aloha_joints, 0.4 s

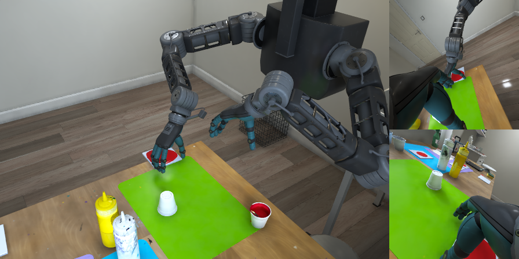R joints 75 35 -94 103 -137 56 -109, 555 -26 25, -3 15 -99, 97 24 1, 88, tips 14 -4 124, 21 98 126, 4 99 126, -14 98 122. L joints 46 46 -26 115 87 -92 -21, 466 177 214, 1 0 -100, -29 96 0, 96, tips 15 12 123, 21 -106 124, 4 -106 125, -13 -107 122. Torso joints 308. Camera 1007 754 773, -47 -68 -56, -83 56 2
[0.809, 0.801, -0.460, 2.013, 1.522, -1.607, -0.371, 1.00, 0.015, 0.012, 0.123, 0.021, -0.106, 0.124, 0.004, -0.106, 0.125, -0.013, -0.107, 0.122, 1.311, 0.608, -1.633, 1.796, -2.383, 0.981, -1.904, 0.92, 0.014, -0.004, 0.124, 0.021, 0.098, 0.126, 0.004, 0.099, 0.126, -0.014, 0.098, 0.122, 0.308]

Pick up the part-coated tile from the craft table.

[0.808, 0.801, -0.460, 2.013, 1.522, -1.607, -0.371, 1.00, 0.015, 0.012, 0.123, 0.021, -0.106, 0.124, 0.004, -0.106, 0.125, -0.013, -0.107, 0.122, 1.335, 0.704, -1.620, 1.889, -2.418, 1.140, -1.770, 1.00, 0.015, -0.012, 0.123, 0.021, 0.106, 0.125, 0.004, 0.107, 0.126, -0.013, 0.107, 0.122, 0.308]
